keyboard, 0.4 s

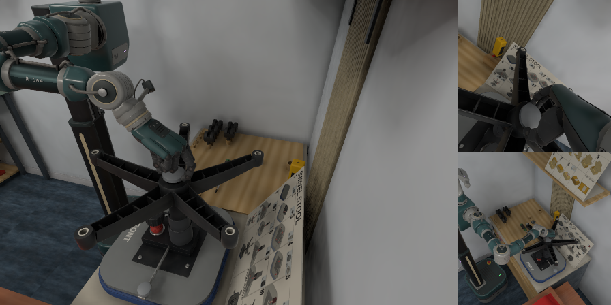R -122 379 463, 0 100 -1, 97 0 -26, 47, tips 15 15 124, 24 77 125, 6 76 125, -10 43 56, -22 41 51. Base. Camera 1429, 1 57 82, 100 -2 0

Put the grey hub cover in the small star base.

> f5 x15
